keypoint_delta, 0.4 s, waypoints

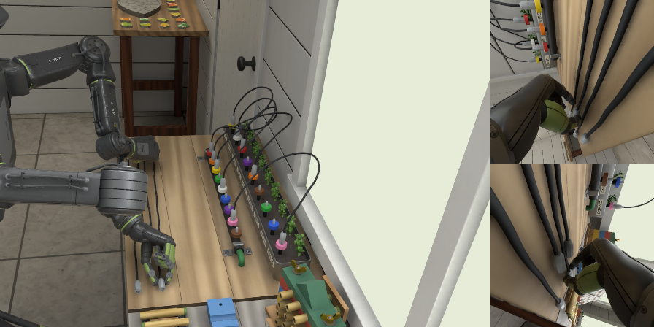R -117 924 949, 18 61 -77, 98 -1 22, 2, tips 15 35 124, 16 60 125, 7 45 63, -10 43 56, -22 42 51. L -235 922 1476, -19 62 77, -97 0 -23, 11, tips 14 -29 124, 15 -65 125, 6 -44 74, -10 -40 66, -21 -40 59. Base. Camera 936, 5 53 85, 100 -9 0

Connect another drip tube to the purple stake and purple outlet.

R500500500505501501496501499t501510497i502490497m500500500r500500500l500500500 L499500505495500498504500500t503502500i500500500m500500500r500500500l500501501 B500500500
